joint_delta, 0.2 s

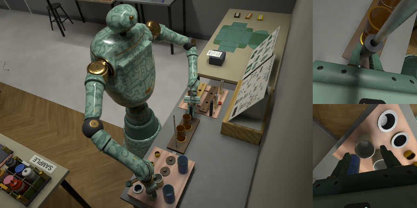R joints 77 57 -105 64 -105 70 -78, 482 -482 150, 0 1 -100, -92 40 0, 74. L joints 48 46 -92 95 76 -18 -21, 399 113 87, 26 -66 -71, -93 -36 0, 21. Torso joints 397. Base. Camera 866 -772 1234, -46 53 -72, 82 56 -11

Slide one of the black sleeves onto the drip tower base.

L505498495497516499491517 B500500500
